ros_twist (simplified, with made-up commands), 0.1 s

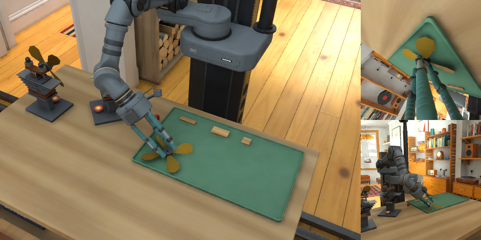R 509 61 34, 0 71 -70, 0 -70 -71, 38. Base. Camera 1233 449 899, -67 -32 -67, -45 89 3

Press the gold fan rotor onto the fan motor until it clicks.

twist: {linear: {x: 0.001, y: 0.000, z: 0.022}, angular: {x: 0.00, y: 0.00, z: 0.00}}
gripper: {position: 0.030}
cmd_vel: {linear: {x: 0.000, y: 0.000}, angular: {z: 0.00}}
